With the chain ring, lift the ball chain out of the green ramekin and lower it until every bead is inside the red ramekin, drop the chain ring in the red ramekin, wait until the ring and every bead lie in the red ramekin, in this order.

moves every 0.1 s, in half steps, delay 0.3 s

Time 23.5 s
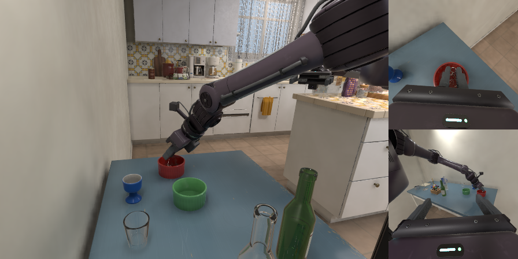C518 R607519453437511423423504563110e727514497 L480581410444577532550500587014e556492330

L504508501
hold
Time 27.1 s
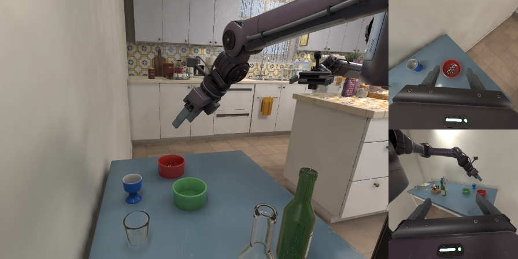C518 R607519453437511423423504563110e726515497 L493548403444576532550500587066e565478314

hold
hold
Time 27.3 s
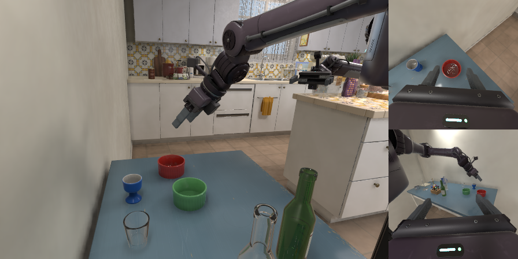C518 R607519453437511423423504563110e726515497 L493548403444576532550500587066e565478314

hold
hold
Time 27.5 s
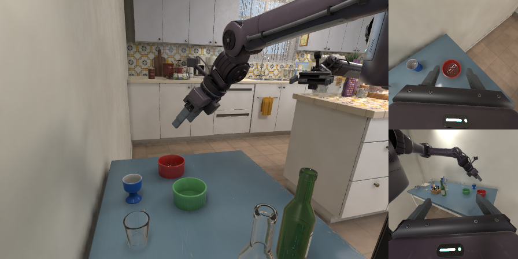C518 R607519453437511423423504563110e726515497 L493548403444576532550500587066e565478314

hold
hold
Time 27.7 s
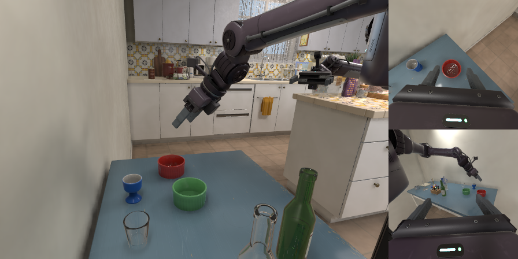C518 R607519453437511423423504563110e726515497 L493548403444576532550500587066e565478314

hold
hold
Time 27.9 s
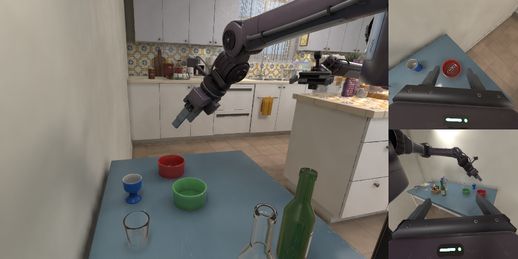C518 R607519453437511423423504563110e726515497 L493548403444576532550500587066e565478314

hold
hold
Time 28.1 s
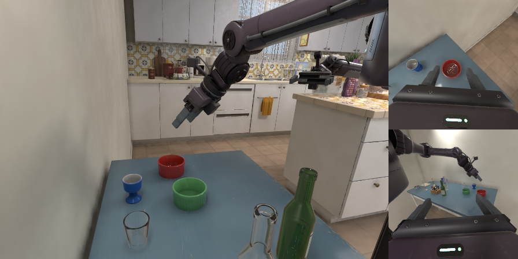C518 R607519453437511423423504563110e726515497 L493548403444576532550500587066e565478314

hold
hold
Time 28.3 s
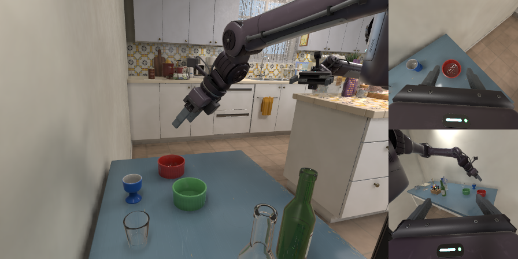C518 R607519453437511423423504563110e726515497 L493548403444576532550500587066e565478314

hold
hold
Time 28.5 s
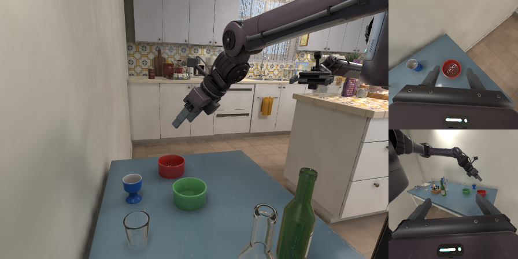C518 R607519453437511423423504563110e726515497 L493548403444576532550500587066e565478314

hold
hold
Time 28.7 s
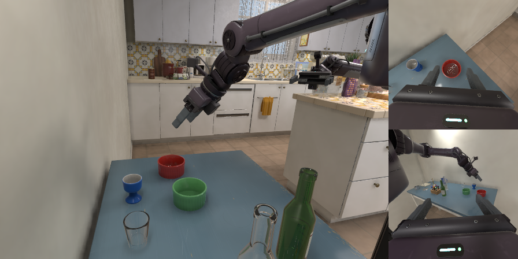C518 R607519453437511423423504563110e726515497 L493548403444576532550500587066e565478314

hold
hold
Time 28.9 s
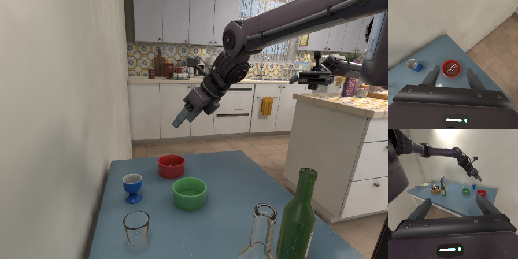C518 R607519453437511423423504563110e726515497 L493548403444576532550500587066e565478314

hold
hold
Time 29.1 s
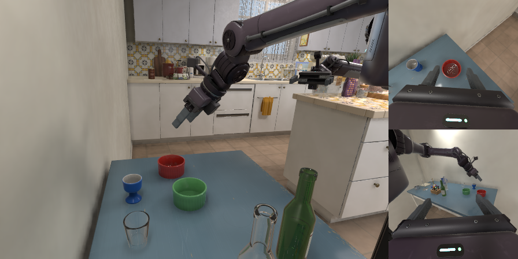C518 R607519453437511423423504563110e726515497 L493548403444576532550500587066e565478314

done
